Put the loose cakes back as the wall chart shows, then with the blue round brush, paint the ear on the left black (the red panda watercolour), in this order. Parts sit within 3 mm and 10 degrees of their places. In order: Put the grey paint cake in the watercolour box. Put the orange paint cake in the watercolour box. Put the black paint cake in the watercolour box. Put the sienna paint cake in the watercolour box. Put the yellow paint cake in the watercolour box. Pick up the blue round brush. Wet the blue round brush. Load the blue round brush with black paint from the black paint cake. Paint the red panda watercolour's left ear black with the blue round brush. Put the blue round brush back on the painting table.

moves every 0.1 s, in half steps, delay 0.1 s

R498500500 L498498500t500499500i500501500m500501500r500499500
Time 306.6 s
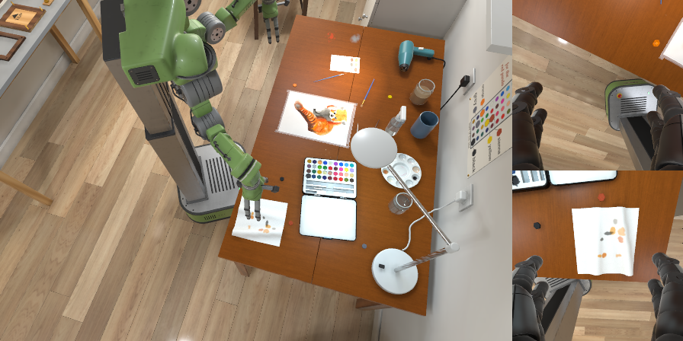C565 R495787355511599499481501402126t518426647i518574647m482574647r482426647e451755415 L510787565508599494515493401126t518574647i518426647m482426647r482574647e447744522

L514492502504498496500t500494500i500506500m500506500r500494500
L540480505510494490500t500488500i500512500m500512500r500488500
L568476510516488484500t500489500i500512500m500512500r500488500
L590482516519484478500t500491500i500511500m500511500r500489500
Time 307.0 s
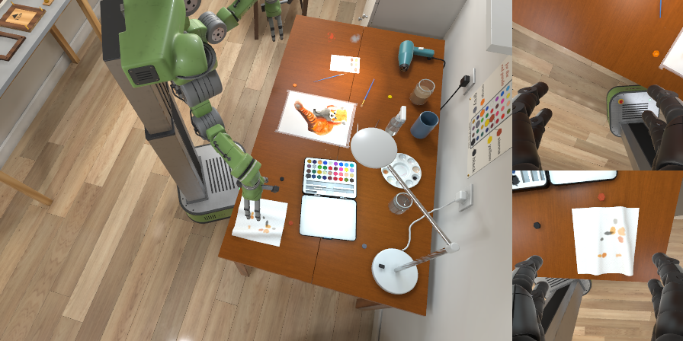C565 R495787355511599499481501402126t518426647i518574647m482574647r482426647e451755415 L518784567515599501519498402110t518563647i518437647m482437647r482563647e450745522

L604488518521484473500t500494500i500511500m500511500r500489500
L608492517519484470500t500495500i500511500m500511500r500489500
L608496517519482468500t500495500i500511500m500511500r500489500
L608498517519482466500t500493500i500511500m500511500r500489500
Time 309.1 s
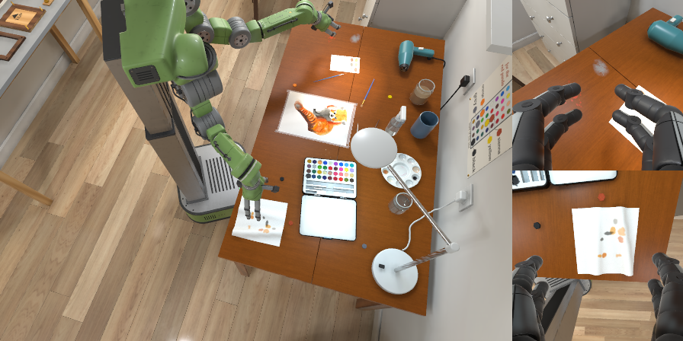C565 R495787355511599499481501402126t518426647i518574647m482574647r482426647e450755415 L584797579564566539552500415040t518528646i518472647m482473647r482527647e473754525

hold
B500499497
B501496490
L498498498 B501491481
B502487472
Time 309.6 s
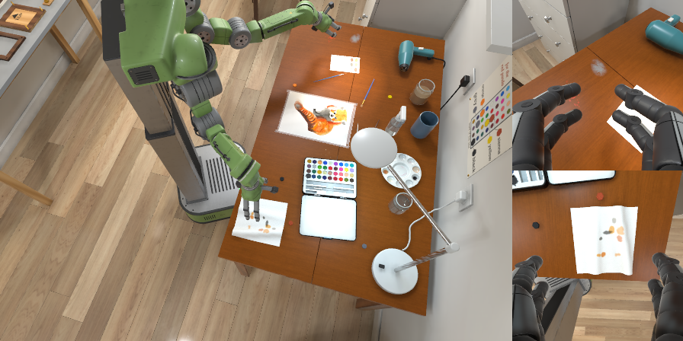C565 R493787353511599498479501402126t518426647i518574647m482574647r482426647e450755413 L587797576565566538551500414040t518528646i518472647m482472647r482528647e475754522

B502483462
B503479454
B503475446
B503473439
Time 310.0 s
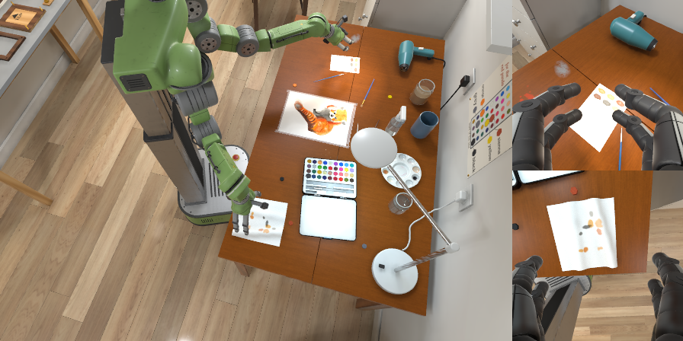C565 R483787337511599497467501406126t518426647i518574647m482574647r482426647e447755401 L603797546569566530540500408040t518528646i518472647m482472647r482528647e487754506

B503470433
B503468428
L496496498 B503466425
B503465422
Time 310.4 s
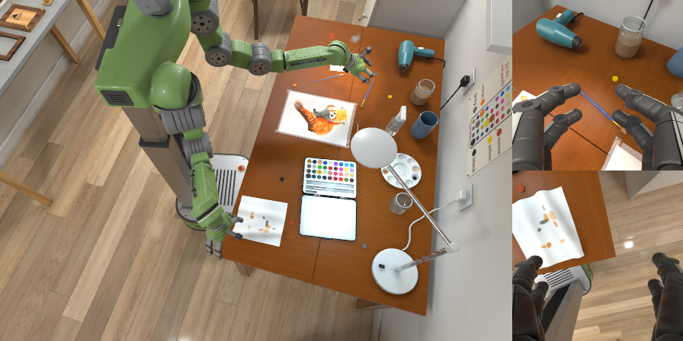C565 R461787314510599495448501415126t518426647i518574647m482574647r482426647e439755384 L622797494573566515520500402040t518528646i518472647m482472647r482528647e500754477

B503464420
B503464419
B503464420
B503465423
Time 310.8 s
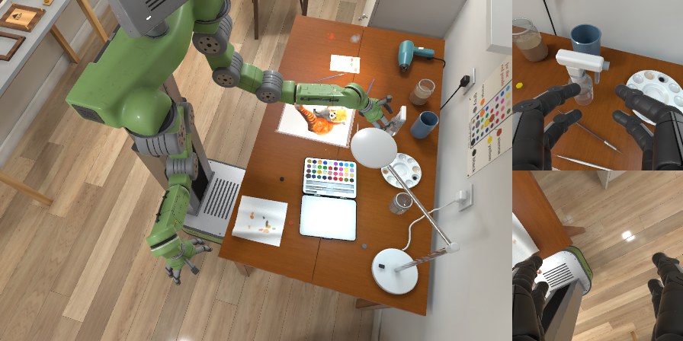C565 R430787293508599493429501430126t518426647i518574647m482574647r482426647e425755366 L630797428575566497495500400040t518528646i518472647m482472647r482528647e508754442

B503467426
R498498502 B503469430
B503471435
B503474442
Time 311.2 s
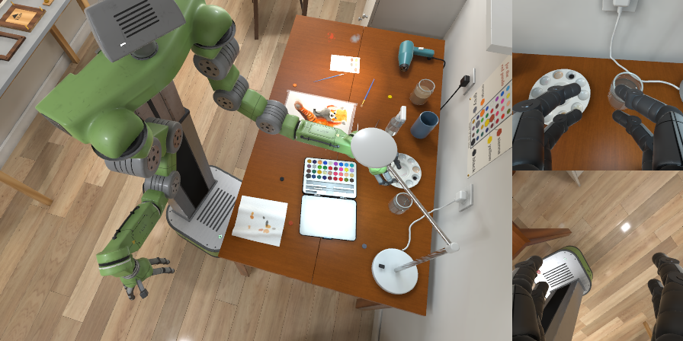C565 R398787281507599491415501447126t518426647i518574647m482574647r482426647e410755354 L623797369572566480474500404040t518528646i518472647m482472647r482528647e507754411

B503477449
B502481457
B502485466
B502489475
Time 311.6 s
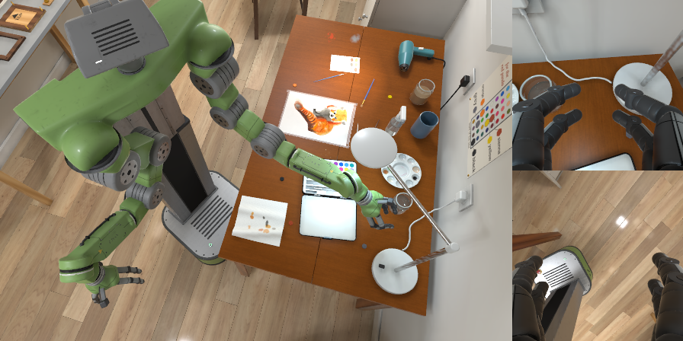C565 R376787277505599491408501460126t518426647i518574647m482574647r482426647e400755348 L611797331569566470460500408040t518528646i518472647m482472647r482528647e503754391

B501493484
hold
hold
hold
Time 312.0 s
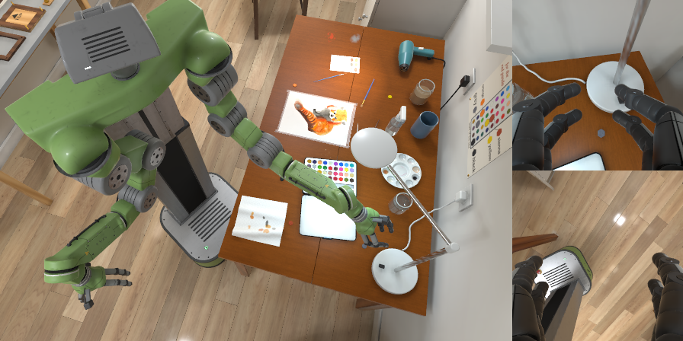C565 R370787277505599490407501464126t518426647i518574647m482574647r482426647e397755348 L607797322567566467456500410040t518528646i518472647m482472647r482528647e502754387

hold
hold
hold
hold
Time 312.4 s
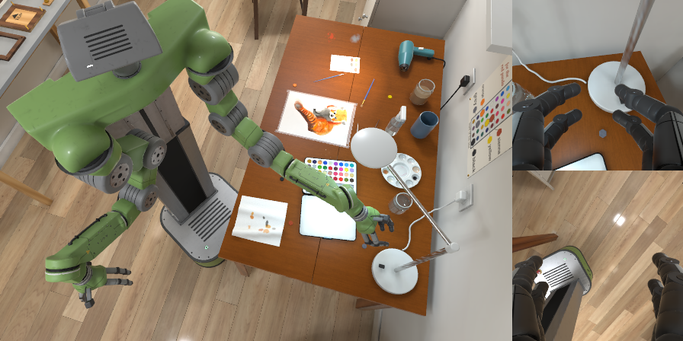C565 R370787278505599490407501464126t518426647i518574647m482574647r482426647e398755347 L607797322567566467456500410040t518528646i518472647m482472647r482528647e502754388

R498510502e500510500 L498508502e500510500
R500526502e500526500 L500524502e500526500
R500540502e500542500 L500540502e502540500
R500548502e500550500 L500548502e500544500
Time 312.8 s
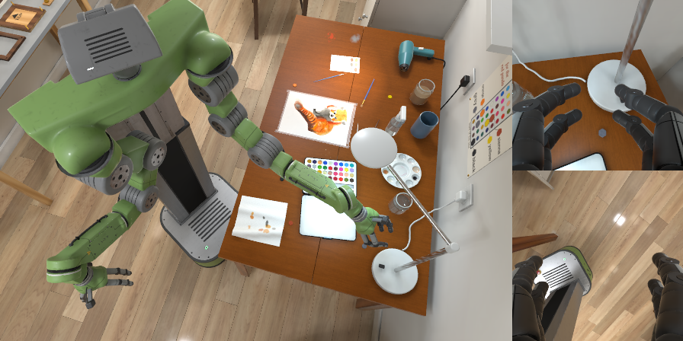C565 R370791278505599490407501464126t518426647i518574647m482574647r482426647e398760348 L607801322567566467456500410040t518528646i518472647m482472647r482528647e502759388

R498552500e500550500 L498552500e500546500
R498546500e500546500 L498546500e500546500
R498536502e500538498 L498534502e500544500
R498518502e500524498 L498518502e500528500
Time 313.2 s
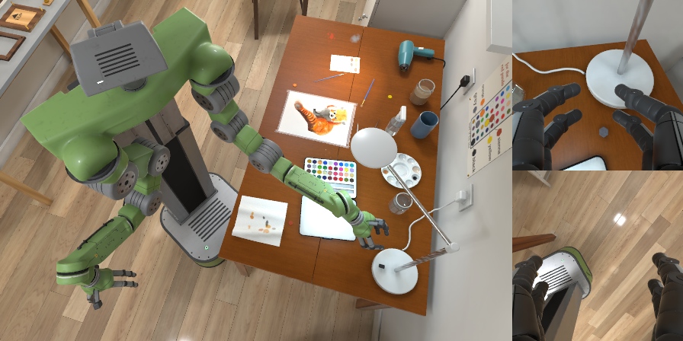C565 R370802277505599490407501464126t518426647i518574647m482574647r482426647e398770348 L607812322567566467456500410040t518528646i518472647m482472647r482528647e502769388

hold
hold
hold
hold
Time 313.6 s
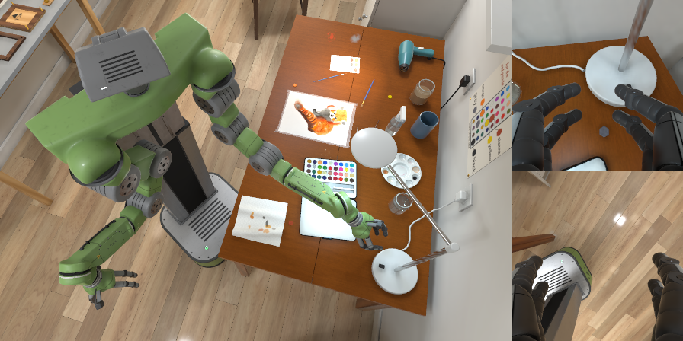C565 R370803278505599490407501464126t518426647i518574647m482574647r482426647e397771347 L607813322567566467456500410040t518528646i518472647m482472647r482528647e502770388

L498502500m500501500r500499500
L488520498t500495500i500506500m500505500r500495500
L476540495500502500500i500510500
L474552495t500495500i500505500m500505500r500495500
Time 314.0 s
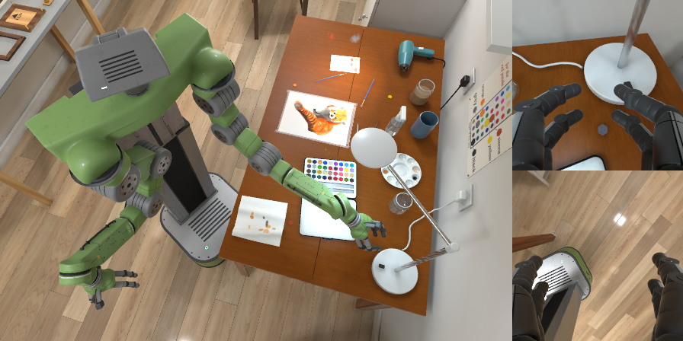C565 R370803278505599490407501464126t518426647i518574647m482574647r482426647e397771347 L605818322567567467456500410032t518524646i518476647m482476647r482524647e500772388

L482554494t500495500i500505500m500505500r500495500
L488552498t500495500i500503500m500505500r500495500
L494542500t500494498i500511497m500510497r500490497
L498528502t500499500i500502500m500502500r500498500
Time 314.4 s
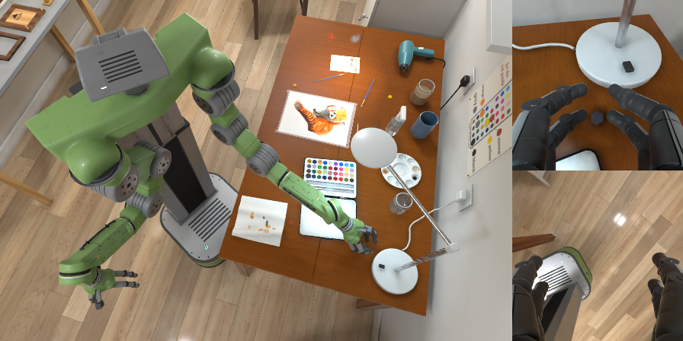C565 R370803278505599490407501464126t518426647i518574647m482574647r482426647e397771347 L602829321567566467455500411019t518518646i518483646m482482646r482518646e500774388

L498518502t500494498i500508497m500509497r500491497
L500508502t500501501i500496501m500497501r500503501
Lm500497501r500503501
Li500495502m500495502r500505502
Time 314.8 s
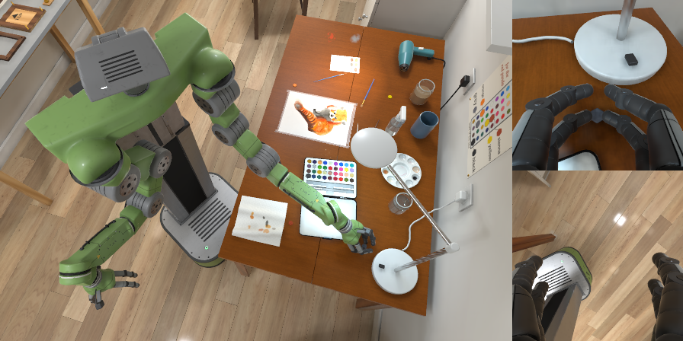C565 R370803278505599490407501464126t518426647i518574647m482574647r482426647e397771347 L602831321567566467455500411017t518517646i518484646m482485645r482515645e500775387

Lm500496502r500504502
Lt500498500i500502500m500500501r500500501
L500500500t500496500i500505500m500503501r500497501
L500498500t500496500m500504500r500496500
L502496500t500496500i500504500m500505500r500495500
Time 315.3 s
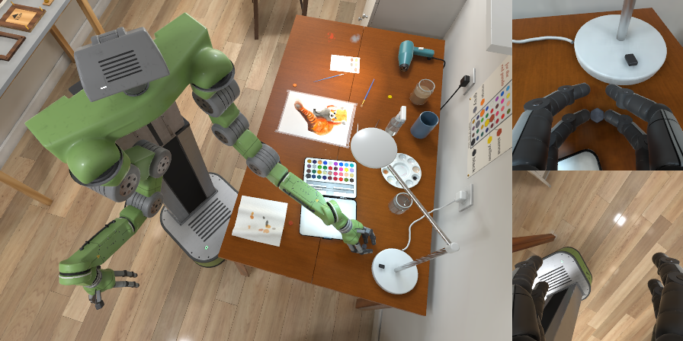C565 R370803278505599490407501464126t518426647i518574647m482574647r482426647e397771347 L602831321567566467455500411014t518515646i518485646m482484647r482515647e500774387

Lt500496500i500505500m500506500r500495500
Lt500496500i500505500m500501500r500500499
L498498502t500496500i500505500m500499499r500501499
Lt500496500i500505500r500501500
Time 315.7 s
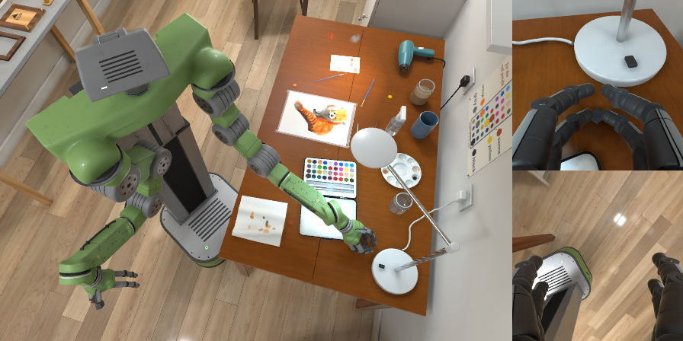C565 R370803278505599490407501464126t518426647i518574647m482574647r482426647e397771347 L603831321567566467455500411004t518510646i518490647m482488647r482513646e500774387

Lt500496500i500505500m500499500
Lt500499500i500501500m500501500
Lt500497498i500505497m500506498r500494498
Lt500496498i500508496m500509497r500492497
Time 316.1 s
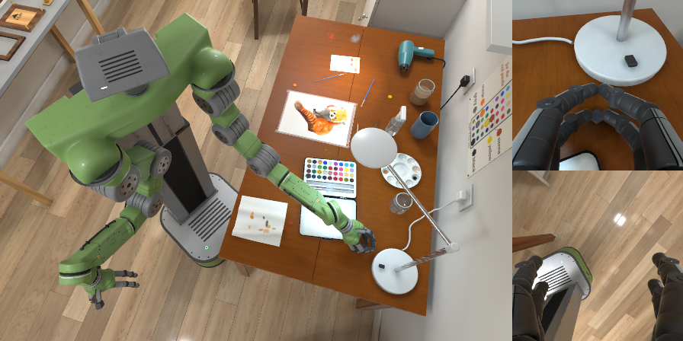C565 R370803278505599490407501464126t518426647i518574647m482574647r482426647e397771347 L603831321567566467455500411000t518507647i518493647m482487646r482513647e500774387

Lt500496498
Lt500497499i500504498m500503499r500497499
L498498502
L498492502
L500474502
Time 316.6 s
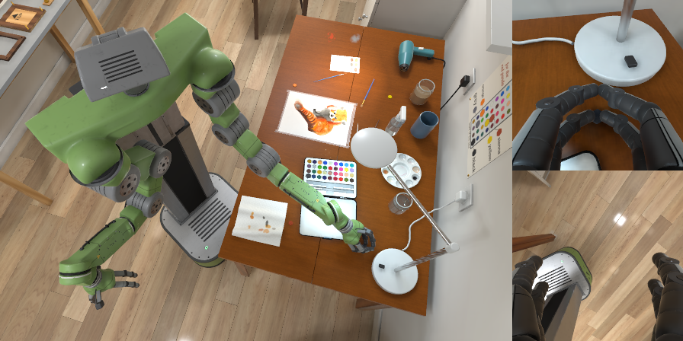C565 R370803278505599490407501464126t518426647i518574647m482574647r482426647e397771347 L602831321567566467455500411000t518507646i518494646m482489646r482511646e500774387

L500454500
L500444500t500498499
L498448502
L500466502
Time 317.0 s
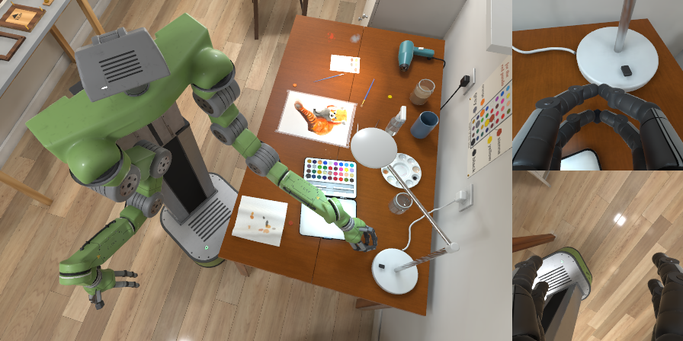C565 R370803278505599490407501464126t518426647i518574647m482574647r482426647e397771347 L603821321567566467455500411000t518507646i518494646m482489646r482511646e499773388

hold
L500498500
hold
Lt500498499
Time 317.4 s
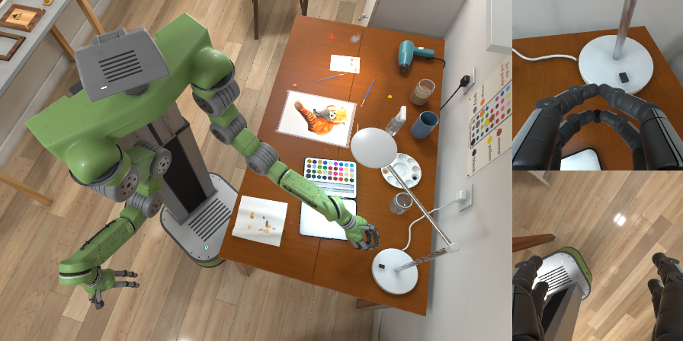C565 R370803278505599490407501464126t518426647i518574647m482574647r482426647e397771347 L603819321567566467455500411000t518507646i518494646m482489646r482511646e499773388

hold
B498500500
B490499502
Li500503499 B478498505
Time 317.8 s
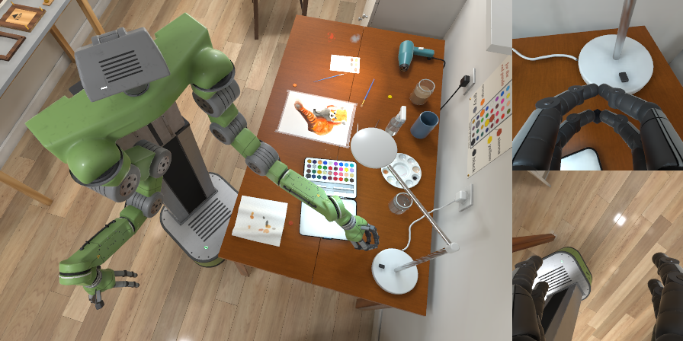C565 R370803278505599490407501464126t518426647i518574647m482574647r482426647e396771348 L602819322567567467455500410000t518507646i518494646m482489646r482511646e498773389

B466498507
B455497508
B447496510
B441495512
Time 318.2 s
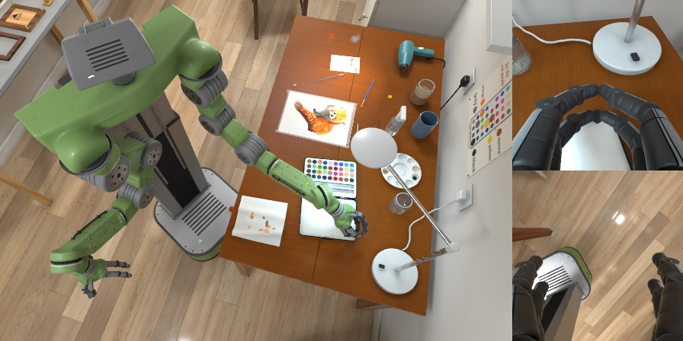C565 R358803289505599490408501461126t518426647i518574647m482574647r482426647e383771360 L589818339568566468458500409000t518507646i518494646m482489646r482511646e483773403

B437495513
Li500504498 B436495513
B437495513
B441495512
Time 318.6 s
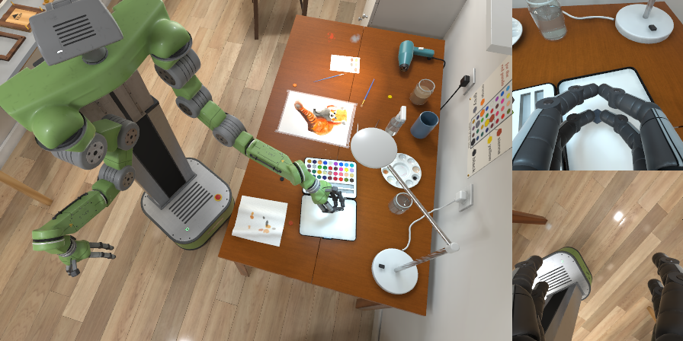C565 R340803305506599490409501458126t518426647i518574647m482574647r482426647e363771376 L569818363569566471461500408000t518507646i518494646m482489646r482511646e462773423

R500500500 B446495511
B454496509
B464497507
B476498505
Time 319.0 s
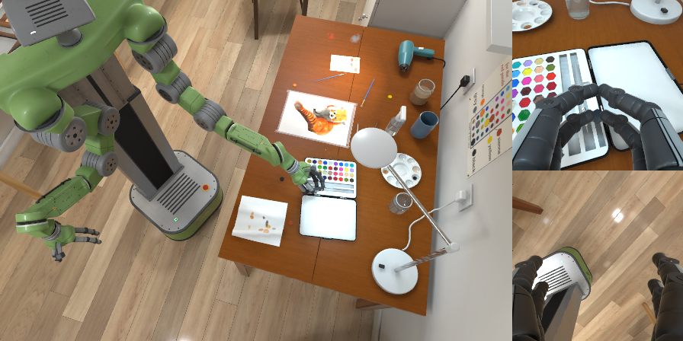C565 R326803316506599490411501455126t518426647i518574647m482574647r482426647e347771387 L553818381570566473464500407000t518507646i518494646m482489646r482511646e445773437

B488499503
hold
hold
hold
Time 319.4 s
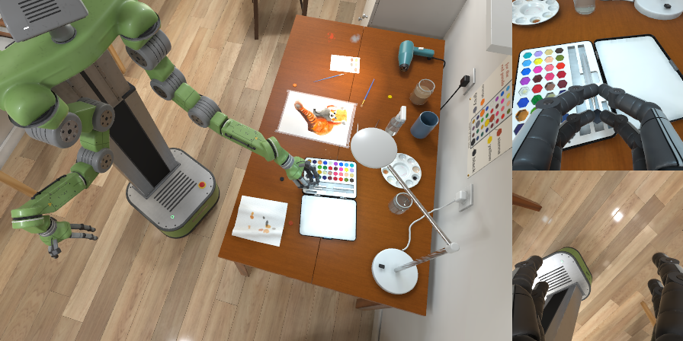C565 R325803317506599491411501455126t518426647i518574647m482574647r482426647e345771389 L552819383570566473464500407000t518507646i518494646m482489646r482511646e442773440

hold
hold
hold
hold
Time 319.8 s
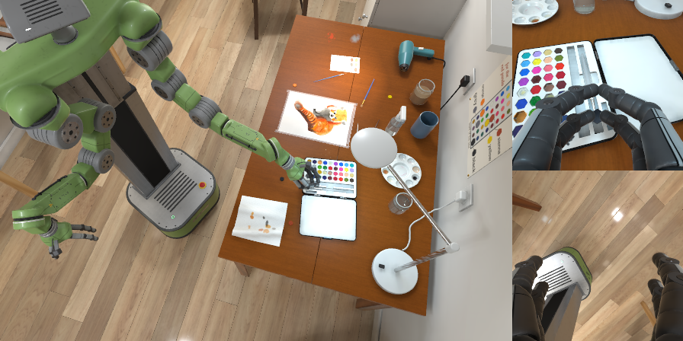C565 R325803317506599491411501455126t518426647i518574647m482574647r482426647e345771389 L552818383570566473464500407000t518507646i518494646m482489646r482511646e442773440

hold
hold
hold
L505490528496508504500
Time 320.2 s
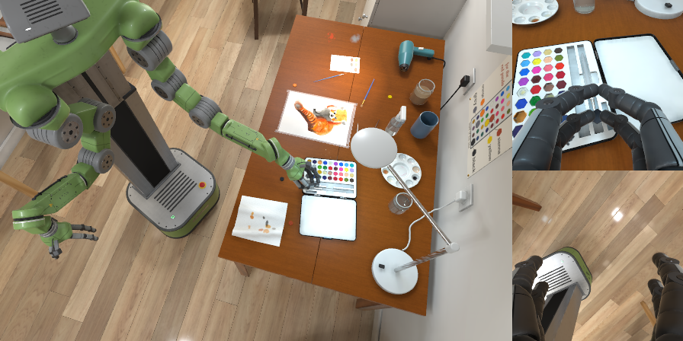C565 R325803317506599491411501455126t518426647i518574647m482574647r482426647e345771389 L552819383570566474464500407000t518507646i518494646m482489646r482511646e442773440

L513486558492518510500
L522492582490526516500
L526504591488530518500
L524514583490528518500
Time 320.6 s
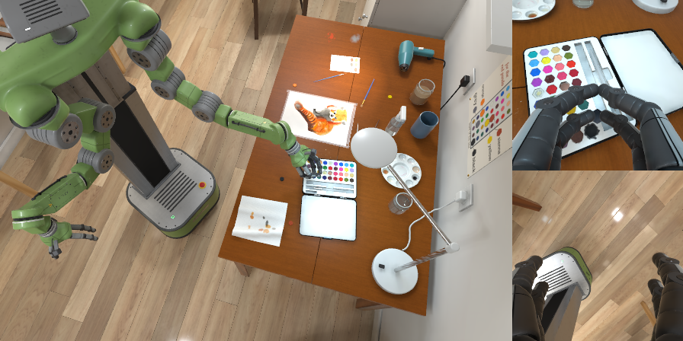C565 R325803317506599491411501455126t518426647i518574647m482574647r482426647e345771389 L556818398557571458450490414000t518507646i518494646m482489646r482511646e447771448

L518526566494522514500
L511530540496514508500
L504528520498506504500i500503499
L500514508500502502500
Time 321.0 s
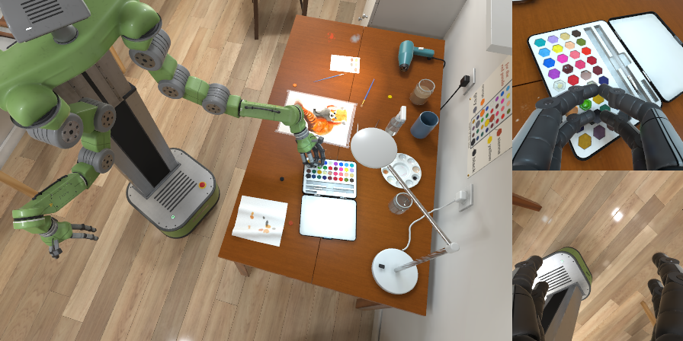C565 R325803317506599491411501455126t518426647i518574647m482574647r482426647e345771389 L558824407546573450441483421000t518507646i518494646m482489646r482511646e454769453

L498502502
hold
hold
hold
L498502498
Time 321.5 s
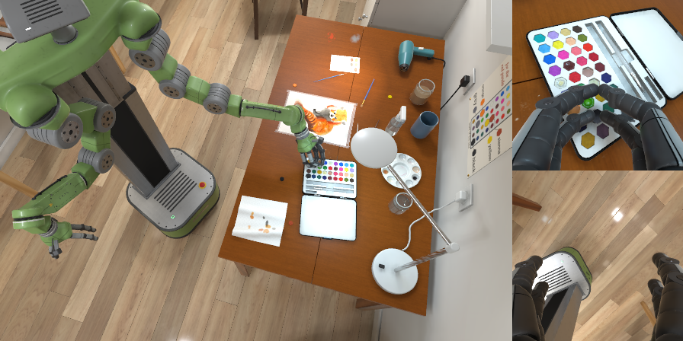C565 R325803317506599491411501455126t518426647i518574647m482574647r482426647e345771389 L558825408546573450441483421000t518507646i518494646m482489646r482511646e454769453

L498506498
L498506498500498500500
L498502500
L498500502
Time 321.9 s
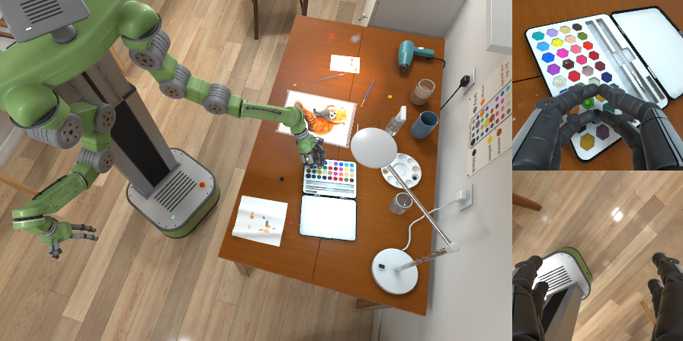C565 R325803317506599491411501455126t518426647i518574647m482574647r482426647e345771389 L558826407546573450442483421000t518507646i518494646m482489646r482511646e454769453

Li500504498
L500498504
L502498504
hold
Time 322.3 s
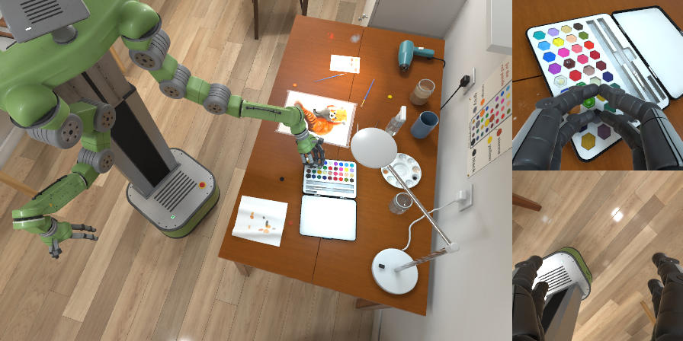C565 R325803317506599491411501455126t518426647i518574647m482574647r482426647e345771389 L559826408546573450442483421000t518507646i518494646m482489646r482511646e455769453

L500500502504500498500
L498500500508500494500
L494500496510500492500
L494500494510500494500
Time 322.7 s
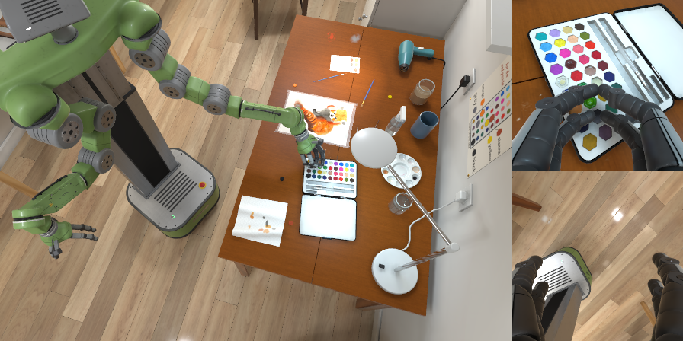C565 R325803317506599491411501455126t518426647i518574647m482574647r482426647e345771389 L559827408549574454441489420000t518507646i518494646m482490646r482511646e453770452

L496498496508500494500
hold
hold
L498498500
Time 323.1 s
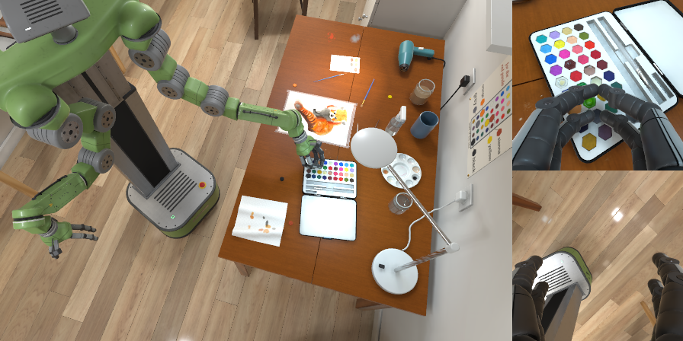C565 R325803317506599491411501455126t518426647i518574647m482574647r482426647e345771389 L558827407551574456441493420000t518507646i518494646m482489646r482511646e452771452

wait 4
L496498498
hold
L498498500
hold
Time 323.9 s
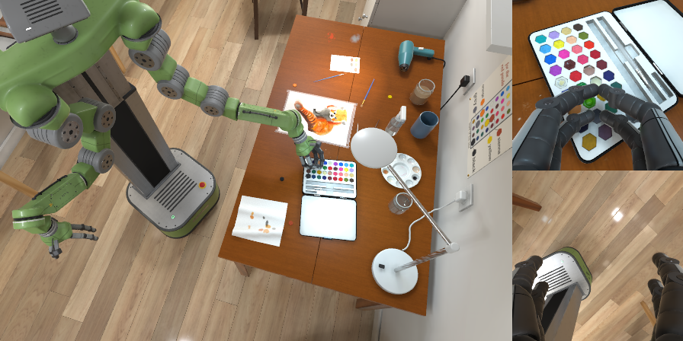C565 R325803317506599491411501455126t518426647i518574647m482574647r482426647e345771389 L558827407551574456441493420000t518507646i518494646m482489646r482511646e452771452

hold
L498498500504500496500t500500499i500501499m500502499r500499499
L496496498508502492500t500507500i500493500m500495500r500505500
L496494498t500515501i500484501m500488501r500512501
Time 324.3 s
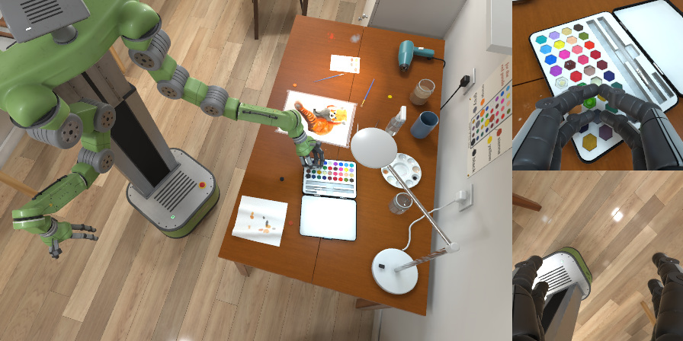C565 R325803317506599491411501455126t518426647i518574647m482574647r482426647e345771389 L558827407552574458440496420000t518508646i518494646m482489645r482511646e450771451

L498492504502498498500t500517501i500481501m500486501r500514501
L495478528502490498500t500511501i500487501
L491466556500482498500
L486468588498472498500t500501500
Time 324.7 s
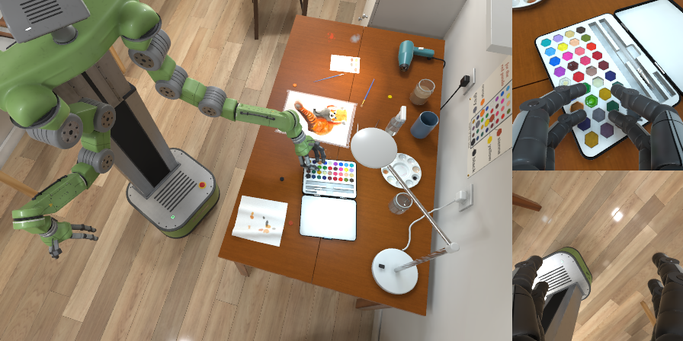C565 R325803317506599491411501455126t518426647i518574647m482574647r482426647e345771389 L557824411556574462444499417032t518525647i518476647m482476646r482524647e446772453

L483474612500464498500i500499500
L481482622500460498500
L483488624500458498500
L483494624500458498500
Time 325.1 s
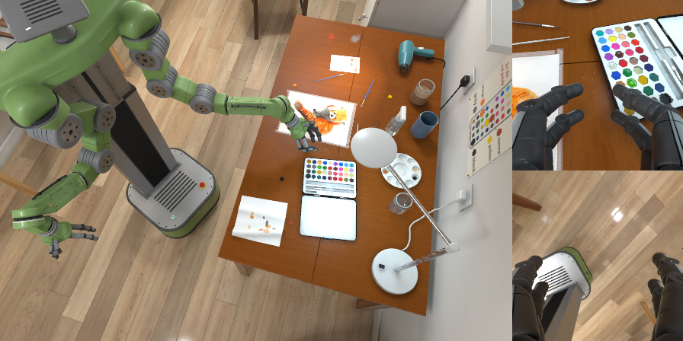C565 R325803317506599491411501455126t518426647i518574647m482574647r482426647e345771389 L554819435565572477468498405034t518525647i518475647m482475646r482525647e436775459

L483494624500458496500
L483494624502458496500
L481496624502456498500
L481498624502456498500
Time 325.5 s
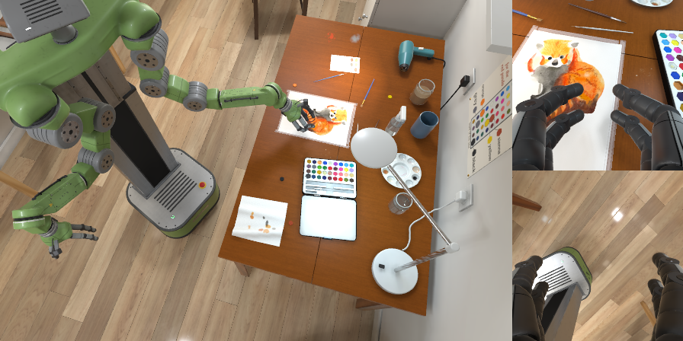C565 R325803317506599491411501455126t518426647i518574647m482574647r482426647e345771389 L550817463570571498498499400034t518525647i518475647m482475646r482525647e429777463

L481500624502458498500
L481502626502458498500
L483502626502456496500
L483504624504456496500
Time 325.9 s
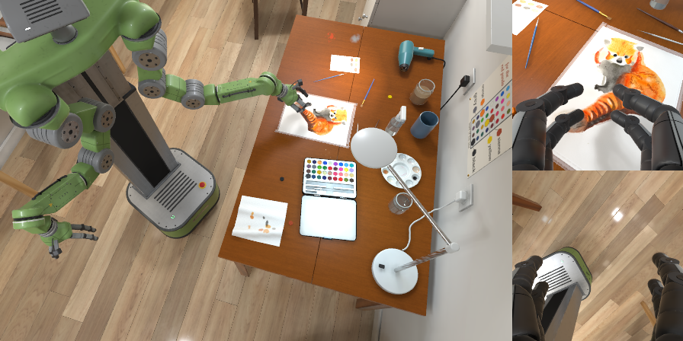C565 R325803317506599491411501455126t518426647i518574647m482574647r482426647e345771389 L546818491569570520529499404034t518525647i518475647m482475646r482525647e427777466

L481506620504458498500
L483508610504462500500
L486510594502468500500
L490514570502476498500
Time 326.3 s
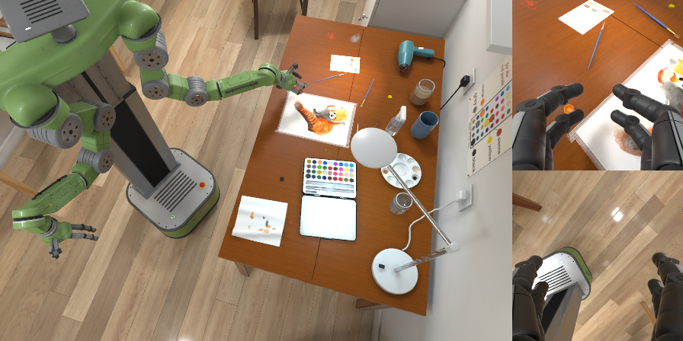C565 R325803317506599491411501455126t518426647i518574647m482574647r482426647e345771389 L543819516561569540555499417034t518525647i518475647m482475646r482525647e431777470

L491514546502484498500
L495510522502492500500
hold
L498498500
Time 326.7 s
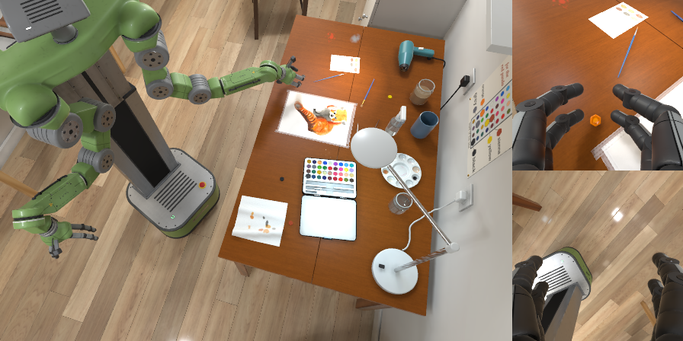C565 R325803317506599491411501455126t518426647i518574647m482574647r482426647e345771389 L541822525557568546563500423034t518525647i518475647m482475646r482525647e432777471

hold
L498502500t500497500i500503500m500502500r500497500
L496514500500498500500t500494500i500505500m500504500r500495500
L496528498i500505500m500504500
